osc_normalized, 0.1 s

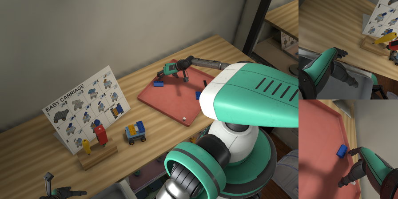R 619 -371 52, 27 -27 -93, 71 71 0, 96, tips 15 -13 123, 24 106 124, 7 106 125, -10 41 66, -21 39 60. L 382 479 151, -20 -74 -64, -77 -29 57, 96, tips 15 12 123, 21 -106 124, 4 -106 125, -13 -107 122, -28 -104 102. Base. Camera -112 535 1225, 45 -45 -77, -71 -70 0

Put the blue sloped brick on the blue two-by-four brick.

[0.006, 0.000, -0.021, 0.000, 0.000, 0.004, -1.00, 0.000, 0.000, 0.000, 0.000, 0.000, 0.000, 0.000, 0.000, 0.000, 0.000, 0.000, 0.000, 0.000, 0.000, 0.000, 0.000, 0.000, 0.000, 0.000, 0.000, 0.000, -1.00, 0.000, 0.000, 0.000, 0.000, 0.000, 0.000, 0.000, 0.000, 0.000, 0.000, 0.000, 0.000, 0.000, 0.000, 0.000, 0.000, 0.000, 0.000]
